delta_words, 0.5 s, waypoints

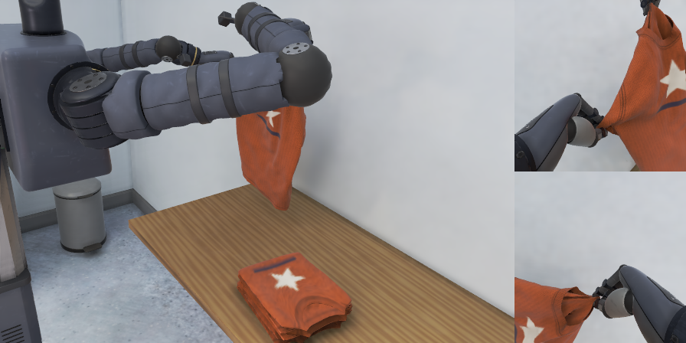R 103 222 1155, 35 82 46, 49 -58 65, 0, tips 15 40 125, 21 52 126, 2 47 125, -12 47 122, -28 49 110. L -44 354 1362, 55 82 18, -78 58 -24, 0, tips 13 -39 125, 22 -51 126, 3 -49 125, -12 -47 122, -28 -49 110. Base. Camera 769, 2 43 90, 100 -6 0

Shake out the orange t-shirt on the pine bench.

R right 3 down 2 away 3 tipaway 0t505534483i498479491m502492495r500500500 L right 3 down 2 away 2 tipaway 0t506466483i496522490m502508496 B500500500
